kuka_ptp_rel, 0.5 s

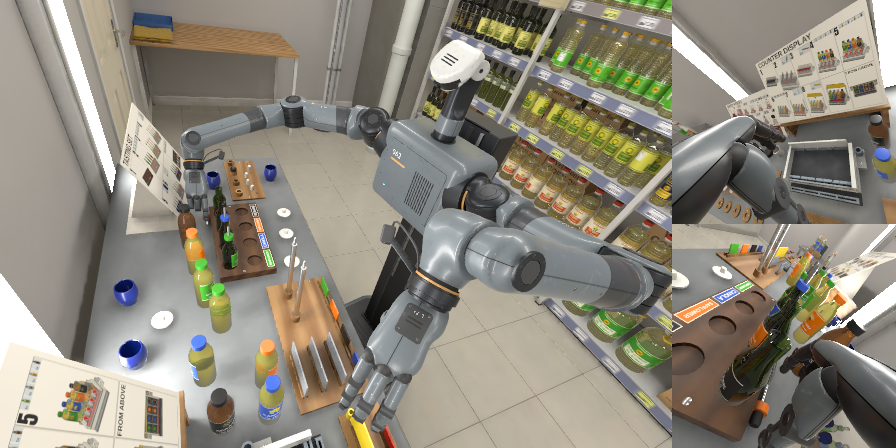R joints 50 71 -59 62 127 -69 -84, 582 -437 60, 0 0 -100, 30 95 0, 51, tips 17 0 124, 28 92 125, 6 44 75, -13 40 67. L joints 66 99 -45 98 -99 79 -136, 559 377 372, 0 0 -100, -91 -42 0, 96, tips 17 13 122, 29 -106 123, 6 -107 125, -18 -107 121. Torso joints 678. Base. Camera 787 485 815, -51 -57 -64, -82 54 17

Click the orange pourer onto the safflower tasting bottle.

R: PTP_REL {A1 -1.59, A2 -3.24, A3 0.18, A4 -3.49, A5 -1.04, A6 1.22, A7 -1.25}
